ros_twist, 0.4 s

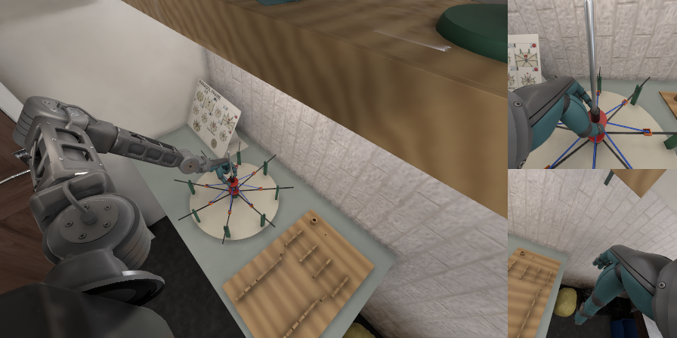R 363 -49 1300, 0 0 -100, 100 0 0, 96, tips 15 -12 123, 21 106 124, 4 106 125, -13 107 122. L 309 589 932, 32 -38 -87, -77 -64 0, 25, tips 17 -19 125, 16 -74 126, 7 -44 68, -10 -40 61. Base. Camera 190 70 1643, 25 58 -78, 92 -40 0

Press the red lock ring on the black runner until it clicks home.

right_twist: {linear: {x: 0.000, y: 0.000, z: 0.000}, angular: {x: 0.00, y: 0.00, z: 0.00}}
right_gripper: {position: 0.096}
right_thumb: {thumb_x: 0.000, thumb_y: 0.000, thumb_z: 0.000}
right_index: {index_x: 0.000, index_y: 0.000, index_z: 0.000}
right_middle: {middle_x: 0.000, middle_y: 0.000, middle_z: 0.000}
right_ring: {ring_x: 0.000, ring_y: 0.000, ring_z: 0.000}
left_twist: {linear: {x: -0.016, y: 0.020, z: 0.052}, angular: {x: 0.00, y: 0.00, z: 0.00}}
left_gripper: {position: 0.054}
left_thumb: {thumb_x: -0.001, thumb_y: 0.015, thumb_z: 0.000}
left_index: {index_x: -0.001, index_y: -0.016, index_z: 0.000}
left_middle: {middle_x: 0.000, middle_y: 0.000, middle_z: 0.011}
left_ring: {ring_x: 0.000, ring_y: 0.000, ring_z: 0.006}
cmd_vel: {linear: {x: 0.000, y: 0.000}, angular: {z: 0.000}}
